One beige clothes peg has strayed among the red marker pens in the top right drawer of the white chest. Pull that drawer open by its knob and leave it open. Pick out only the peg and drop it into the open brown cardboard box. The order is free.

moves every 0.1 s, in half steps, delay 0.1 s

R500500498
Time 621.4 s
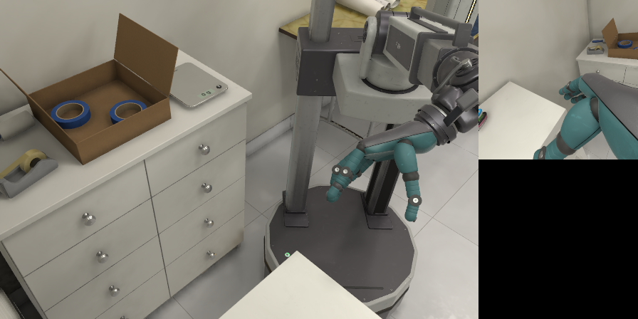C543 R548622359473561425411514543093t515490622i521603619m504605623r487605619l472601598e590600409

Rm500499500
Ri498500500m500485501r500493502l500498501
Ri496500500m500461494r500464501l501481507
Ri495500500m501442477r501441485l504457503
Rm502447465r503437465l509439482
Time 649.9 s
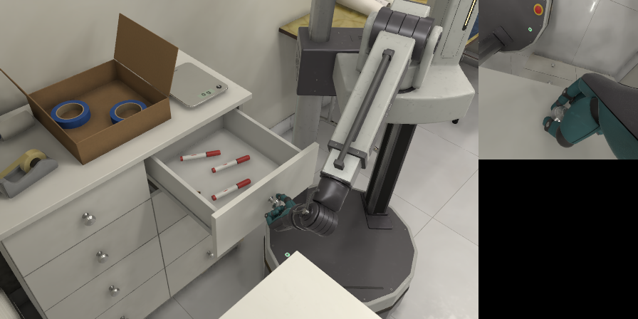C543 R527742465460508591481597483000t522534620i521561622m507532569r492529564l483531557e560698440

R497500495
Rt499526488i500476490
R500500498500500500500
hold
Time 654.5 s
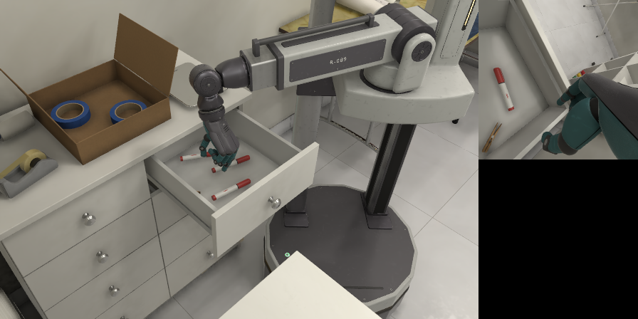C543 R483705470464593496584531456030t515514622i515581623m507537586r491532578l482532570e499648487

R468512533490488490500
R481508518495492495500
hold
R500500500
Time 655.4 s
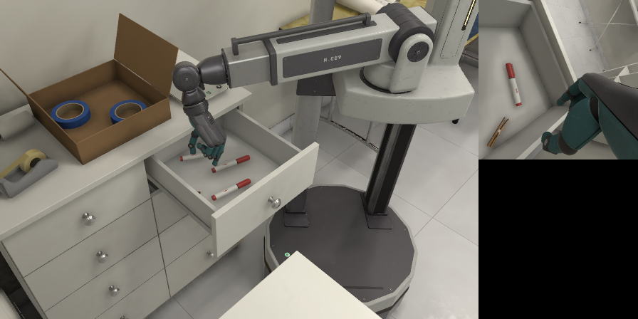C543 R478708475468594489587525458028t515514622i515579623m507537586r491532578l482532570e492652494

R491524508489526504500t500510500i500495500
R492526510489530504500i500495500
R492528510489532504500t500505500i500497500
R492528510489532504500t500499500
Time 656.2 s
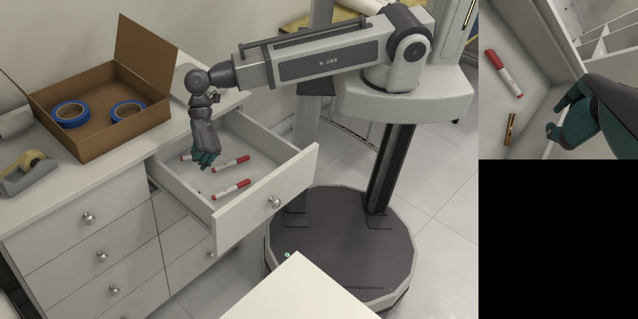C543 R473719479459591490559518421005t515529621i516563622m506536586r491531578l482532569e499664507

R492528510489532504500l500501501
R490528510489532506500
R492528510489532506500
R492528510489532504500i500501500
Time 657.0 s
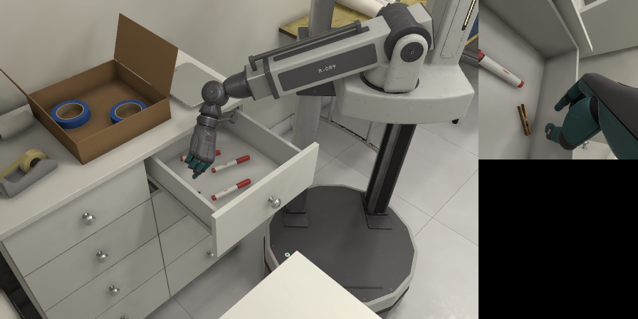C543 R468732484450587496515505401010t515527622i515568623m507536586r491531579l482532570e509678514

R496514503495514503500
R498506500496508503500
hold
hold
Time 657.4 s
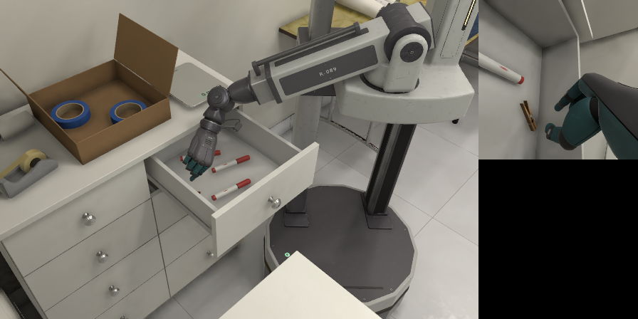C543 R467734485448586498506501400010t515527622i515568623m507536586r491531579l482532570e511680514

hold
R502512498500500502500
R503528495501502504500
R502542491502504508500
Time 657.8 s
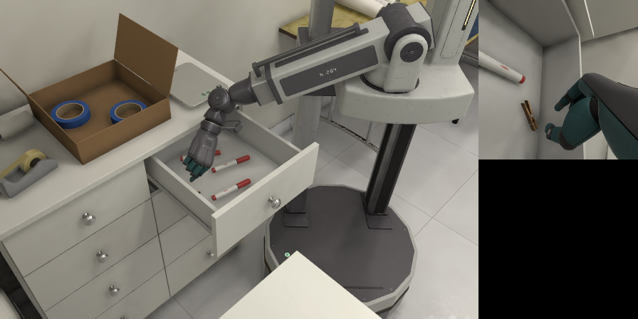C543 R467737485447585498505501400010t515527622i515568623m507536586r491531579l482532570e512683514

R502548491500504510500
R500544492
R499536494501502504500
R497528495
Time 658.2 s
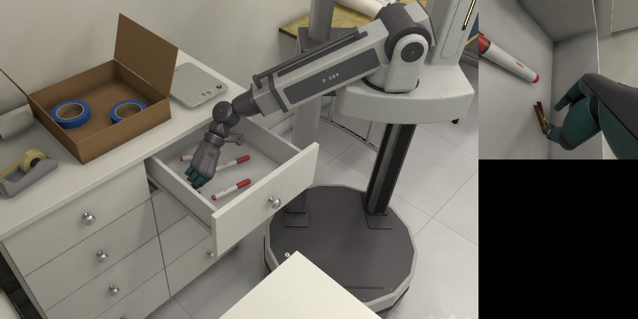C543 R467746483443582499503501400010t515527622i515568623m507536586r491531579l482532570e513691512

R499524496
R499514496
hold
hold
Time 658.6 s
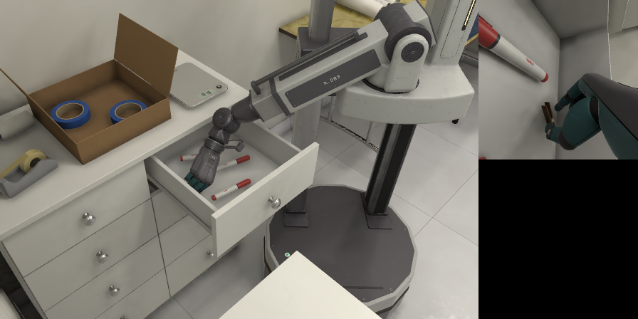C543 R466749483443582500503501400010t515527622i515568623m507536586r491531579l482532570e513694512

hold
R500502500
R500506500
R500508498
R502510498
R502510498
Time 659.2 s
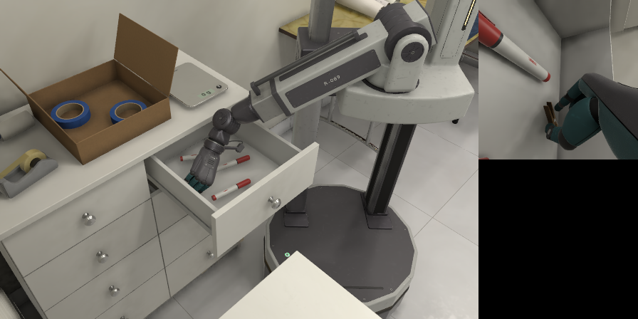C543 R466751483443582500503501400010t515527622i515568623m507536586r491531579l482532570e513695512

R500510498
R500498498
hold
hold
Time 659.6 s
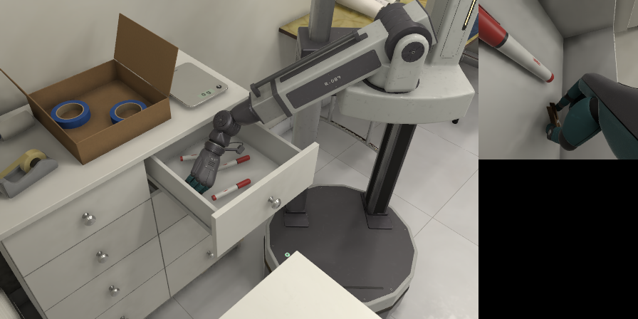C543 R466752483443582500503502400010t515527622i515568623m507536586r491531579l482532570e513696512

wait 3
R500500500t500501501i500497500
R500502500t500504500i501494499
Rt500505500
Rt501505500
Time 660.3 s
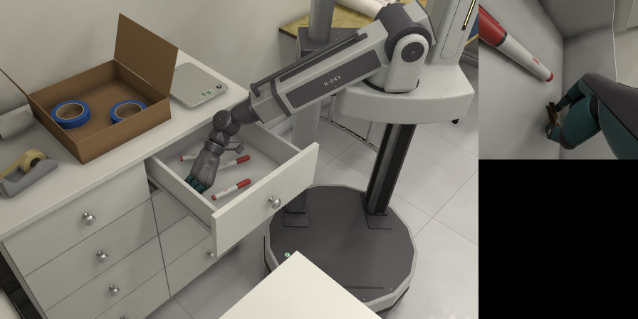C543 R466752483443582500503502400007t514528622i516564622m507536586r491531579l482532570e513696512

Rt501505500i500501500
Rt501505500i499502501
Rt501506500i499503501
hold
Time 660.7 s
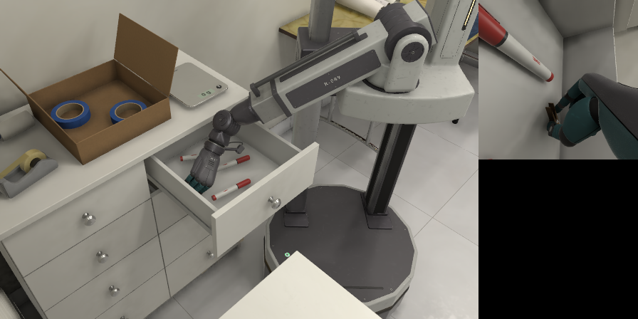C543 R466752483443582500503502400002t514533622i515564622m507536586r491531579l482532570e513696512

Rt501505500i500498500
R502498498i501496499
R502490500i501495499
R504480501i500498500
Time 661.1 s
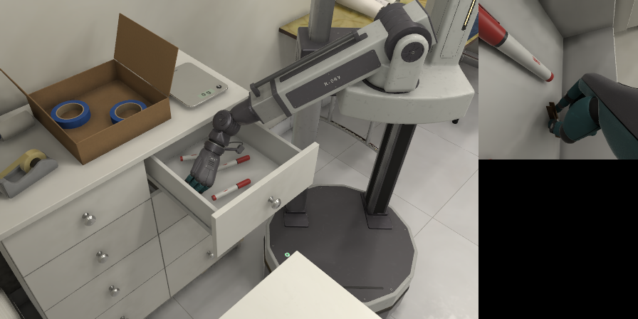C543 R467751483443582500503502400000t514537623i516563622m507536586r491531579l482532570e513695512

R505468505499498496500t501504498i499501500r500500499
R505456505498498492500t502509496i500497499m500499497r500499497l501499498
R502436502499500486500t502512495i501491498m500498496r500499496l501499496
R500420500500500480500t501510496m500498496r500499496l502499496
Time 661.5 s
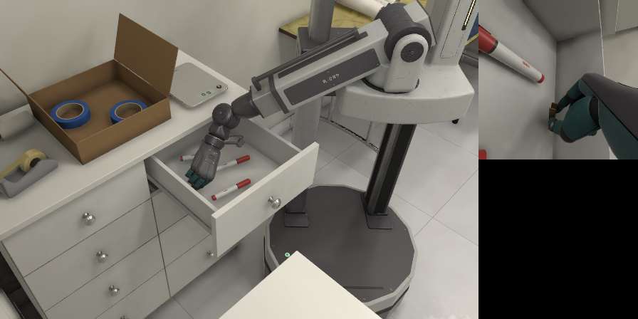C543 R468744484446584499504501400000t515539621i516563622m507536585r491531577l482532569e512686513

R498412498501500475500t501508497i502490498m500498496r500499496l502500496
R496416499501500475500m500498496r500499496l502500496
R495434497500500480500t501510497i502490498m500498496r500499496l501499496
R497454496501500485500i501490497m500499496r500499496l501499496
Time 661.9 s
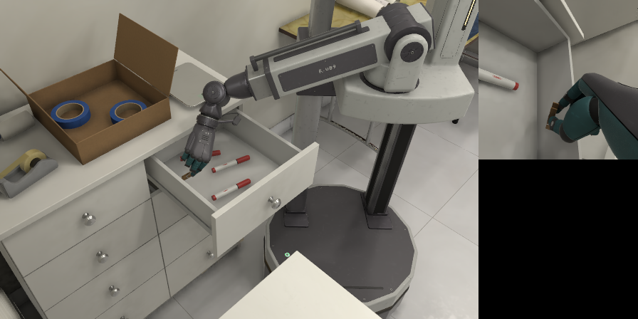C543 R468727484461592500504501400000t515539621i516562622m506534582r492530573l484531564e506670513

R500476498500500492500t500511496i501489497m500499496r500499496l500499496
R500492498t501513496m500499496r500499496
Rm500499496r500499496l500500498
Rm501499496r500499496l500501498
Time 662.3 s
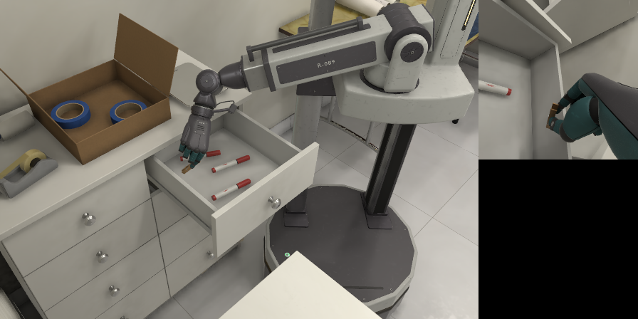C543 R468722484466594500504501400000t514539622i516561622m506534578r492528569l484530559e504668513

hold
Rm500499496r500500497
R500488498500502500500
R498468500m500499496r500501498
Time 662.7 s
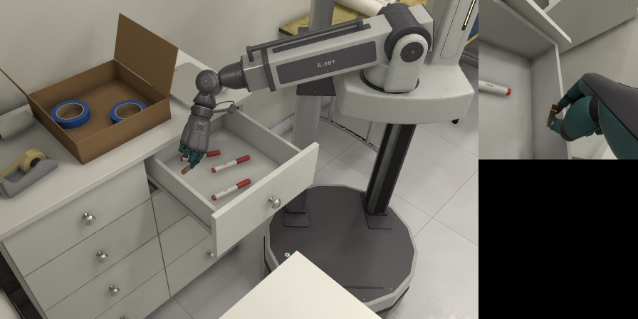C543 R468722484466594500503501400000t514539622i516562622m507533575r492528566l483531557e504667513

R495446503496508499500m500499496r500501498
R489426508489518498500
R482418512487526496500
R476424515485532495500
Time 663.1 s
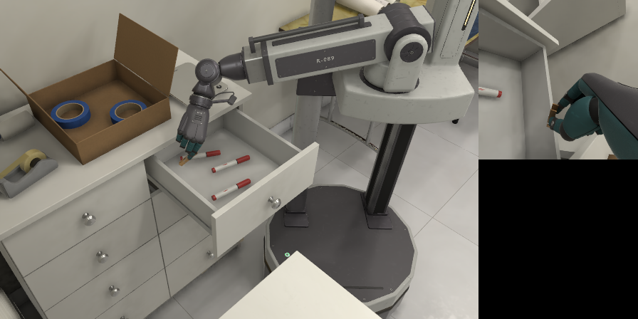C543 R466710486467594498494496400000t514540622i516562622m507532571r492529565l483531557e505657515

R473432516485534495500
R468436514485534497500
R462438514485534499500
R456438515488536500500
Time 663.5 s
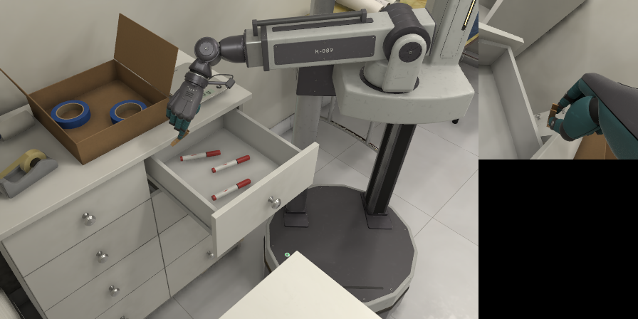C543 R460695489470595496470486405000t514540622i516562622m507532571r492529565l483531557e504648518

R450440514488536500500
R445442511488536502500
R441444510489536504500
R441446510489536504500
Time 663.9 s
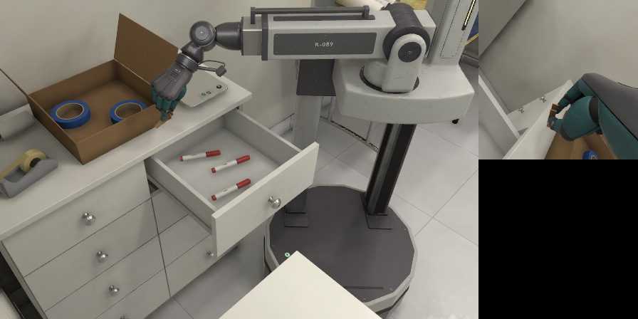C543 R449683492469595495447479418000t514540622i516562622m507532571r492529565l483531557e500640519

R439452510491536504500
R437458510491536504500
R435468511491536506500
R435478513489536506500
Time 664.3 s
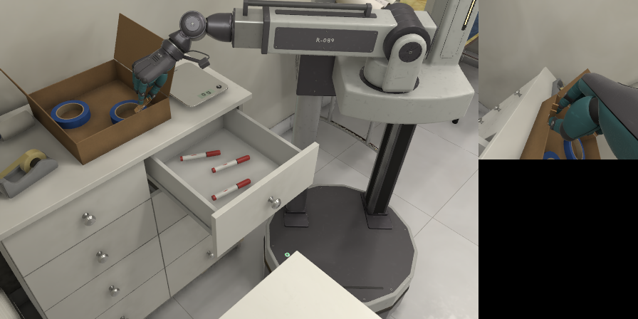C543 R435673495466594496428472436000t514540622i516562622m507532571r492529565l483531557e493635517

R435492513489536504500
R436506515491534504500
R436518517491534504500
R436528519490536502500
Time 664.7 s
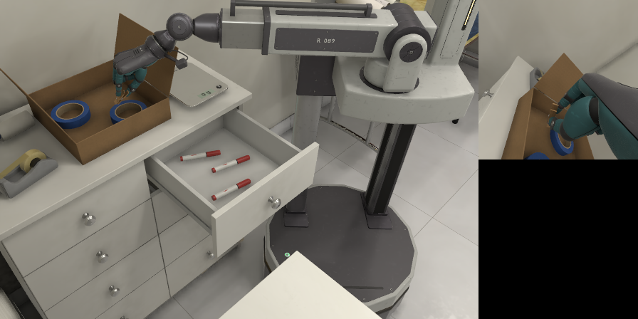C543 R421672498464593497415466459000t514540622i516562622m507532571r492529565l483531557e485637514

R438534518488536500500
R440534516488536500500
R446534515488534500500
R448532514488534500500
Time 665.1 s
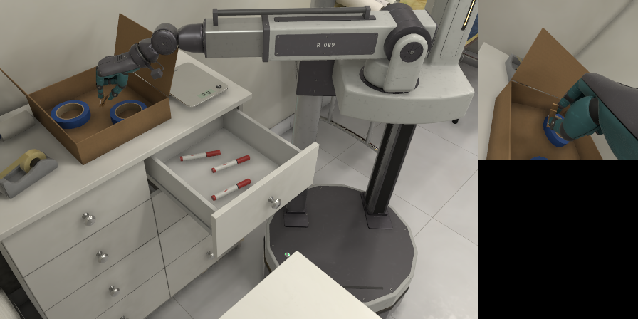C543 R408679502464593498408464486000t514540622i516562622m507532571r492529565l483531557e474643512

R454542513488532500500
R462560512490528502500
R473566509493520504500
R489558504496512503500
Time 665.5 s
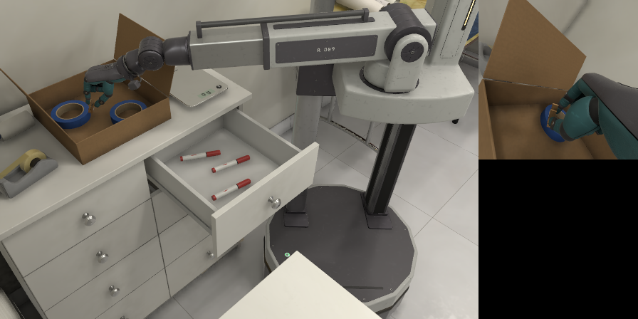C543 R398689505463593497407463509000t514540622i516562622m507532571r492529565l483531557e467653509

R500538500
R504516497
hold
hold
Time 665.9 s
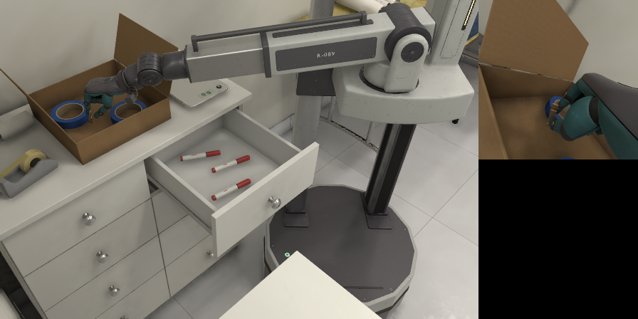C543 R397696506462592498408463513000t514539622i516562622m507532571r492529565l483531557e467658509

hold
R502496498t501506498i501494499
R502492498t501500500i500499500r500500499
R502490500t500499500i500501500r500500499
R502488500t500499500r499500500
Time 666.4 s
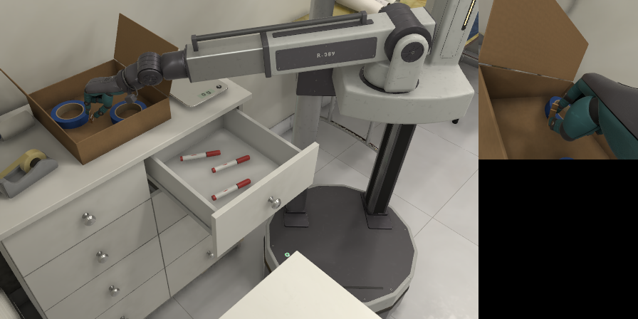C543 R397695506462592498408463513000t514538623i516563622m507532571r492529565l483531557e467657509

R502478498t500499500i500501500r499500500
R502462498i500501500r500500499
R502440498t500495499i500506500m500500501r501500500l500500501
R508422498t500489499i499511500m500500506r500500504l499501504
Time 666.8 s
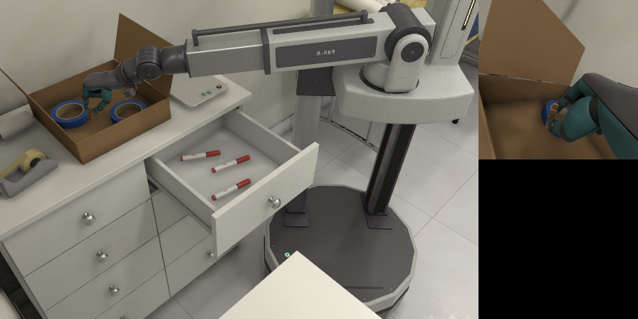C543 R397687506462593498408463513000t514536623i516565622m507532571r492528565l483531557e467650509

R530414498t500484500i499515501m500502511r500500506l499500506
R555414499t501483500i500515500m500501508r499502509l500500510
R576424501t501485500i500514500m500501504r499502508l500501507
R586438503t501487500i500513499m500501503r499502505l500501505
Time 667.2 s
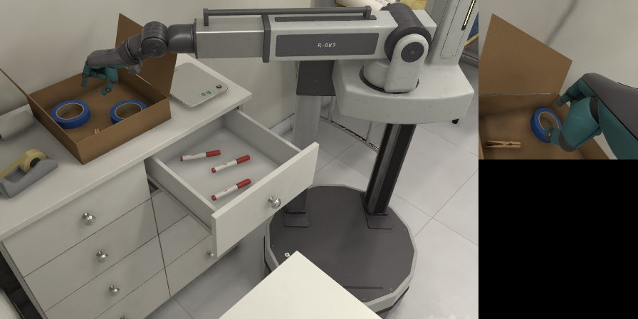C543 R407670506462592498408463513024t515518622i515583623m507533580r491530575l482531566e477636509

R584450502t500488500i500512498m500503506r500501503
R573458500t500488500i500512498r500501502l500500502
R555468499t500488500i500511498m499502504
R536476499t500488500i500510497l500500503
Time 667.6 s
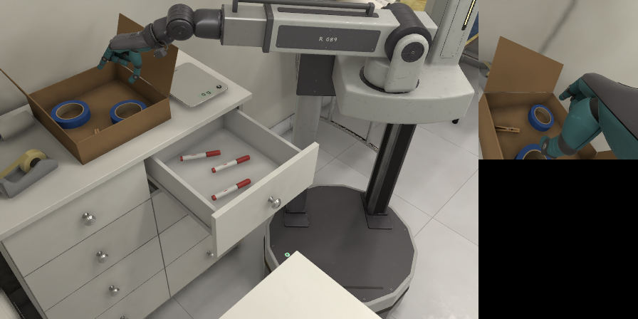C543 R422661507462592498408462513048t515504622i515597620m507536586r491531578l482532568e492629510

R518488498t500488500
Rt500490500
R502500498
hold
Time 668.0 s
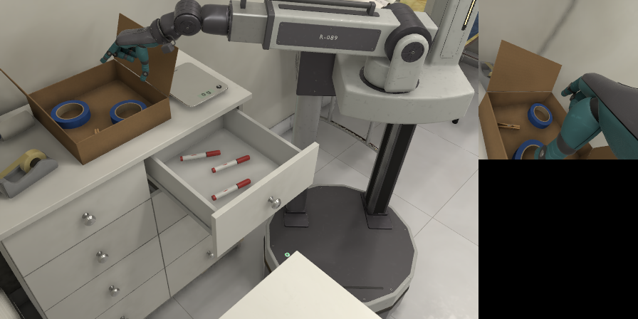C543 R424660507462592498408463513064t515491622i515604618m506536586r491531579l482532570e494628510

hold
hold
hold
hold
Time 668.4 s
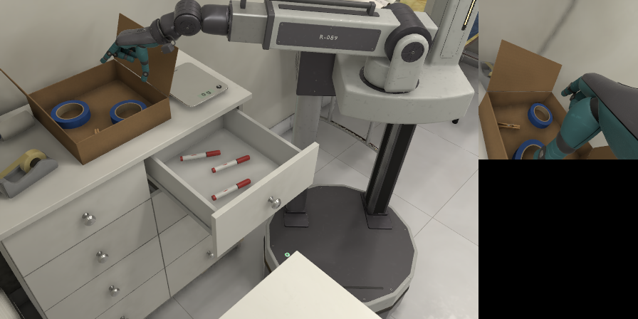C543 R424660507462592498408463513065t515490622i515604618m506536586r491531579l482532570e494628510

hold
hold
hold
hold
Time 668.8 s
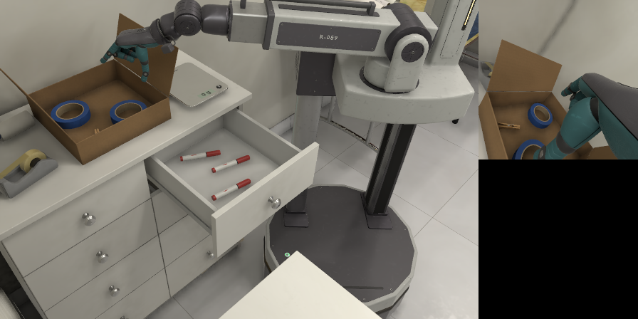C543 R424660507462592498408463513065t515490622i515604618m506536586r491531579l482532570e494628510

done
